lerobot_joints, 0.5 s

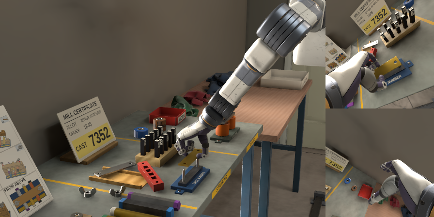R joints 119 11 -89 70 -97 87 -121, 625 8 1422, 0 0 -100, 100 0 0, 96, tips 15 -12 123, 21 106 124, 4 106 125, -13 107 122, -28 104 102. L joints 3 90 -55 120 4 -30 88, 365 405 921, -1 -1 -100, -100 -2 1, 16, tips 17 -25 107, 18 -67 108, 6 -45 63, -10 -43 57, -22 -42 52. Torso joints 858. Camera -110 1696 1460, 39 -88 -27, -91 -40 0
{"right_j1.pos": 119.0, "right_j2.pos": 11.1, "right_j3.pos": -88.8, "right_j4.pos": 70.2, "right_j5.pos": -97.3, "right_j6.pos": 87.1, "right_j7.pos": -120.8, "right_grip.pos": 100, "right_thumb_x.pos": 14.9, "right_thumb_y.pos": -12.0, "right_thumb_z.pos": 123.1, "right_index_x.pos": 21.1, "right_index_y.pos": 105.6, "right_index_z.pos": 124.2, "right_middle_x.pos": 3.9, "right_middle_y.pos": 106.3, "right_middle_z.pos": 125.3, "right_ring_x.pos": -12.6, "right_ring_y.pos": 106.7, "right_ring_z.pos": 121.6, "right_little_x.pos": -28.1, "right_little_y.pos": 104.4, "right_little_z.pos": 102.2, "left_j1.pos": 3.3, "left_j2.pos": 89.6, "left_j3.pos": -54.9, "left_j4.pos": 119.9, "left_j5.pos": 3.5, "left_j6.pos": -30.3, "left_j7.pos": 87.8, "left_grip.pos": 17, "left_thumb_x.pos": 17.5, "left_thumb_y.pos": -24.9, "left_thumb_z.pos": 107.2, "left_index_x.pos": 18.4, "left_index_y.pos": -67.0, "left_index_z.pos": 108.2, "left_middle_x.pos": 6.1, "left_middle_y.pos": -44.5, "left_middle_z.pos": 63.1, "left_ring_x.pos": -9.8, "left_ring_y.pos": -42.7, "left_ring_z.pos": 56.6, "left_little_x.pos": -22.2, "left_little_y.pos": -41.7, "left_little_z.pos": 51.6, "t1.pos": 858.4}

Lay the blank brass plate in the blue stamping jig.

{"right_j1.pos": 119.1, "right_j2.pos": 11.2, "right_j3.pos": -88.8, "right_j4.pos": 70.3, "right_j5.pos": -97.3, "right_j6.pos": 87.1, "right_j7.pos": -120.8, "right_grip.pos": 100, "right_thumb_x.pos": 14.9, "right_thumb_y.pos": -12.0, "right_thumb_z.pos": 123.1, "right_index_x.pos": 21.1, "right_index_y.pos": 105.6, "right_index_z.pos": 124.3, "right_middle_x.pos": 3.9, "right_middle_y.pos": 106.3, "right_middle_z.pos": 125.3, "right_ring_x.pos": -12.6, "right_ring_y.pos": 106.7, "right_ring_z.pos": 121.6, "right_little_x.pos": -28.1, "right_little_y.pos": 104.3, "right_little_z.pos": 102.2, "left_j1.pos": 2.3, "left_j2.pos": 88.2, "left_j3.pos": -55.5, "left_j4.pos": 117.6, "left_j5.pos": -2.2, "left_j6.pos": -28.1, "left_j7.pos": 92.2, "left_grip.pos": 1, "left_thumb_x.pos": 18.2, "left_thumb_y.pos": -35.9, "left_thumb_z.pos": 102.8, "left_index_x.pos": 19.2, "left_index_y.pos": -56.7, "left_index_z.pos": 103.5, "left_middle_x.pos": 6.1, "left_middle_y.pos": -44.5, "left_middle_z.pos": 63.1, "left_ring_x.pos": -9.9, "left_ring_y.pos": -42.8, "left_ring_z.pos": 56.3, "left_little_x.pos": -21.9, "left_little_y.pos": -41.8, "left_little_z.pos": 51.6, "t1.pos": 858.4}
